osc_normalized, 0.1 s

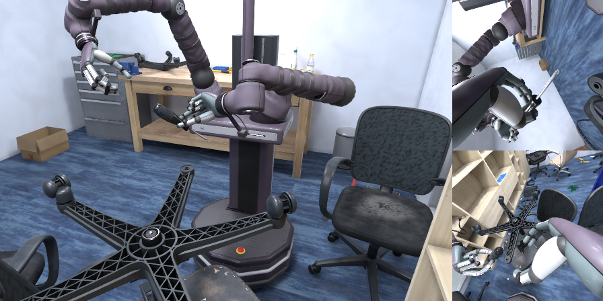R 620 -216 1193, -24 72 -65, 94 1 -34, 62, tips 15 3 139, 24 81 140, 6 80 141, -9 32 70, -22 32 62. L 594 -26 1073, 34 -85 -39, 92 38 -2, 14, tips 15 -25 139, 21 -52 141, 6 -56 140, -9 -37 58, -23 -36 52. Camera 1365 404 1370, -86 -32 -41, -34 94 0

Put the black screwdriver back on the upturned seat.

[0.004, -0.051, 0.012, 0.000, 0.000, 0.000, -0.10, 0.000, 0.000, 0.000, 0.000, 0.000, 0.000, 0.000, 0.000, 0.000, 0.000, 0.000, 0.000, 0.000, 0.000, 0.000, 0.008, 0.128, -0.113, 0.013, 0.046, 0.086, 1.00, 0.000, 0.000, 0.000, 0.000, 0.000, 0.000, 0.000, 0.000, 0.000, 0.000, 0.000, 0.000, 0.000, 0.000, 0.000]
